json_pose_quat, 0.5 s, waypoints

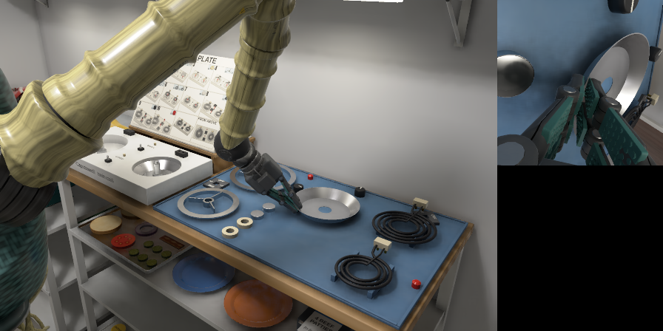R 689 -349 898, 48 -48 -73, 52 -52 68, 5. Base. Camera -146 -884 1444, 71 58 -41, 63 -77 0
{"arm": {"position": [0.689, -0.349, 0.898], "rotation": [0.339, 0.859, 0.357, 0.139], "gripper": 0.005}, "base": [0.000, 0.000, 0.000]}

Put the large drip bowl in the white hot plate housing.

{"arm": {"position": [0.685, -0.343, 0.933], "rotation": [0.338, 0.858, 0.361, 0.141], "gripper": 0.000}}
